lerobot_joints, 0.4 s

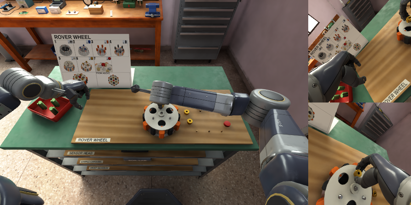R joints 18 71 -92 92 34 -88 91, 519 -34 98, 0 1 -100, 96 -27 -1, 18, tips 14 29 124, 24 62 125, 7 63 125, -10 43 56, -22 42 51. L joints 79 83 -90 109 72 -57 18, 474 295 174, 0 0 -100, -96 26 0, 23, tips 15 -20 125, 15 -73 126, 7 -44 74, -10 -40 66, -21 -39 60. Torso joints 605. Base. Head 0 52. Camera 108 0 639, 61 0 -79, 0 -100 0
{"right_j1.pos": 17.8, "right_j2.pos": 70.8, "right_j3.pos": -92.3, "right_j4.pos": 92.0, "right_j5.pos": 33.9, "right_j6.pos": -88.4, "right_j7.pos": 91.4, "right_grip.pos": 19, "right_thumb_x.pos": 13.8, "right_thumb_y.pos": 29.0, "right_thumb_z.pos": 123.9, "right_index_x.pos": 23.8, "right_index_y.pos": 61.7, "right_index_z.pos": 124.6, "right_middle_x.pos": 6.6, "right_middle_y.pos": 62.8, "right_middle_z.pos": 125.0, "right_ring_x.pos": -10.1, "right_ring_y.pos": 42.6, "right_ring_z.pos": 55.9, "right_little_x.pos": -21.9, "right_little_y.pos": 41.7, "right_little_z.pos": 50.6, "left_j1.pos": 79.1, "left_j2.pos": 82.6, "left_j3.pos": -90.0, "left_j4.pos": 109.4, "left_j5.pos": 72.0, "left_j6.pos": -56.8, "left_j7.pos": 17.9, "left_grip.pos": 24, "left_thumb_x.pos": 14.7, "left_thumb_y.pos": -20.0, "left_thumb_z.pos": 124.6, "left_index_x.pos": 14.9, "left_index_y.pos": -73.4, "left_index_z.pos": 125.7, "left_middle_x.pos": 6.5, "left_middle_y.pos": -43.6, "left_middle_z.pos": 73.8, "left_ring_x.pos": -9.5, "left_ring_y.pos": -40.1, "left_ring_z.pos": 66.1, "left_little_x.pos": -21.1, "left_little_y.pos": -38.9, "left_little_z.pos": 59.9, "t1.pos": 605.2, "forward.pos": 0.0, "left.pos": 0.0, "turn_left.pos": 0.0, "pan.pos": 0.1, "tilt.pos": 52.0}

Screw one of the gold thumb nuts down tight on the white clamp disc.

{"right_j1.pos": 11.1, "right_j2.pos": 70.0, "right_j3.pos": -88.9, "right_j4.pos": 86.2, "right_j5.pos": 34.1, "right_j6.pos": -99.2, "right_j7.pos": 103.1, "right_grip.pos": 21, "right_thumb_x.pos": 13.9, "right_thumb_y.pos": 27.1, "right_thumb_z.pos": 123.9, "right_index_x.pos": 23.6, "right_index_y.pos": 63.7, "right_index_z.pos": 124.6, "right_middle_x.pos": 6.4, "right_middle_y.pos": 64.2, "right_middle_z.pos": 125.3, "right_ring_x.pos": -10.2, "right_ring_y.pos": 42.8, "right_ring_z.pos": 55.6, "right_little_x.pos": -21.5, "right_little_y.pos": 41.7, "right_little_z.pos": 50.6, "left_j1.pos": 79.1, "left_j2.pos": 82.7, "left_j3.pos": -89.9, "left_j4.pos": 109.5, "left_j5.pos": 72.2, "left_j6.pos": -56.9, "left_j7.pos": 17.9, "left_grip.pos": 24, "left_thumb_x.pos": 14.9, "left_thumb_y.pos": -20.1, "left_thumb_z.pos": 124.6, "left_index_x.pos": 14.5, "left_index_y.pos": -73.2, "left_index_z.pos": 125.8, "left_middle_x.pos": 6.4, "left_middle_y.pos": -42.9, "left_middle_z.pos": 73.7, "left_ring_x.pos": -9.6, "left_ring_y.pos": -40.1, "left_ring_z.pos": 65.7, "left_little_x.pos": -20.6, "left_little_y.pos": -38.9, "left_little_z.pos": 60.0, "t1.pos": 604.1, "forward.pos": 0.0, "left.pos": 0.0, "turn_left.pos": 0.0, "pan.pos": 0.2, "tilt.pos": 52.0}
